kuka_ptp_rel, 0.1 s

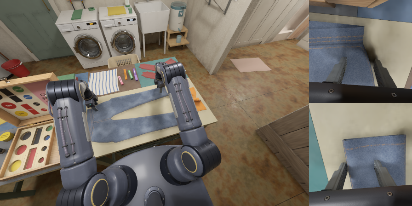R joints -7 70 -30 53 9 58 82, 640 -238 836, -1 0 -100, -100 -1 1, 52. L joints -8 66 -36 64 15 52 74, 605 283 835, 0 0 -100, 100 1 0, 52. Torso joints 554. Base. Head -16 56. Camera 43 -20 1556, 54 -16 -83, -28 -96 0

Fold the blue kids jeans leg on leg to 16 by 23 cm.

R: PTP_REL {A1 0.12, A2 0.25, A3 0.03, A4 -0.31, A5 0.02, A6 0.05, A7 0.01}
L: PTP_REL {A1 0.11, A2 0.18, A3 0.04, A4 -0.16, A5 0.02, A6 -0.04, A7 0.00}
